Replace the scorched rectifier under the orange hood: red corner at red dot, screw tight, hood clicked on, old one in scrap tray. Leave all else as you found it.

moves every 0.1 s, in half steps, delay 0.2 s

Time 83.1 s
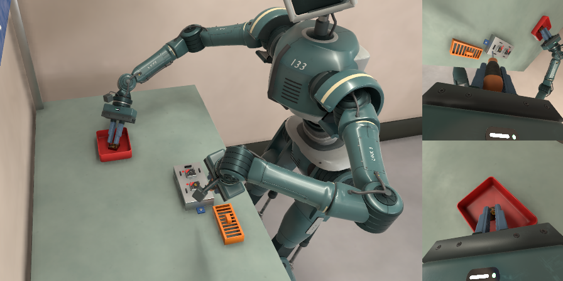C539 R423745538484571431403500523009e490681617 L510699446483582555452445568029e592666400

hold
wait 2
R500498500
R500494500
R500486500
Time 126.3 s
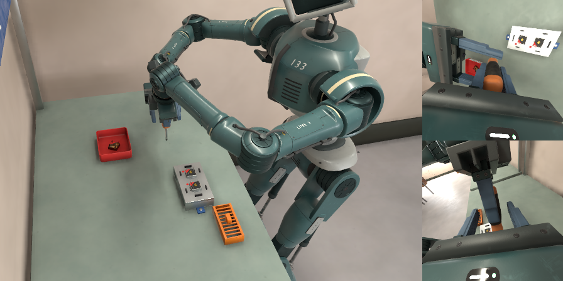C539 R476688499520526406402504480062e490673622 L473692503495591541520541411029e532658433

R499500502500500500460
R500500500500500500460
R500500500500500500460
R500500500500500500466
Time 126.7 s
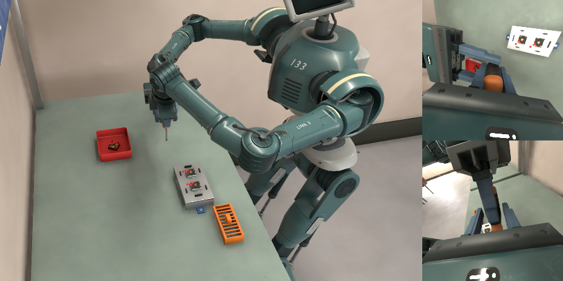C539 R476688500520526406402504480033e490673623 L473692503495591541520541411029e532658433

hold
hold
L500498500500500500527
hold
hold
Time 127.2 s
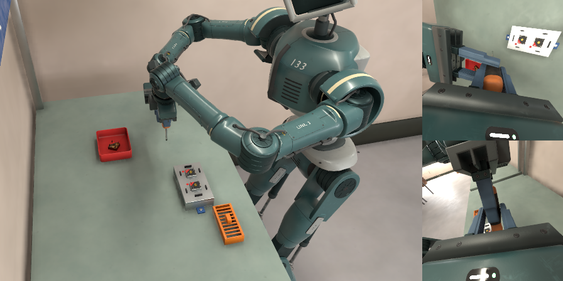C539 R476688500520526406402504480033e490673623 L473692503495591541520541411034e532658433

hold
hold
hold
hold
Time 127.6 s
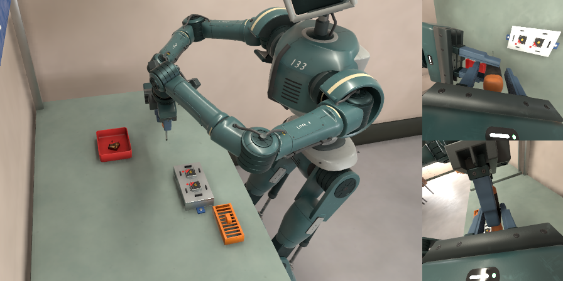C539 R476688500520526406402504480033e490673623 L473692503495591541520541411056e532658433

hold
L500486492
L503468484
L504440472
L504420464
L506414456
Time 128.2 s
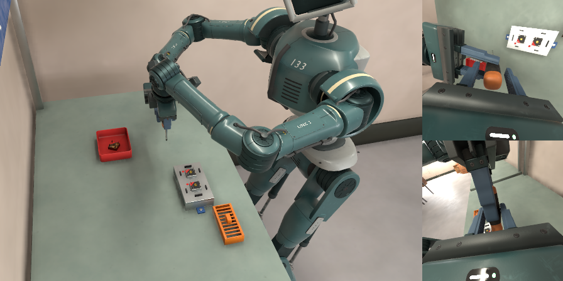C539 R476688500520526406402504480033e490673623 L474687501495591541520541411056e533655432

L511428453499496498500
L519464449498486491500
L529498444499478487484
L536526442498472485500
